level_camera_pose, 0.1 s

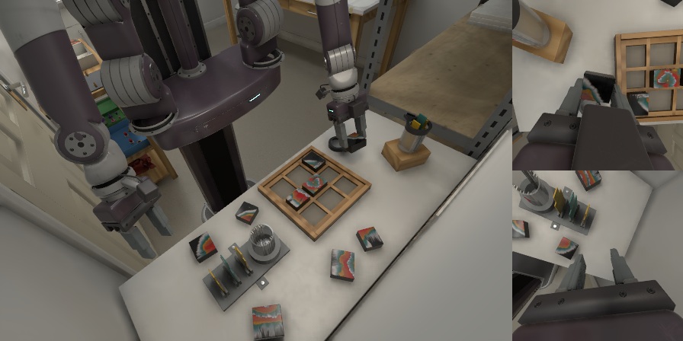R -249 436 202, 19 92 -34, -29 -28 -92, 46. L 215 523 525, 22 92 -31, -90 7 -44, 52. Base. Camera 611, -9 77 63, 99 12 0
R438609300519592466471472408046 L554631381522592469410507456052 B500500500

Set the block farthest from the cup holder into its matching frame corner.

R438609301520592466471472408046 L545631369522593469413504451043
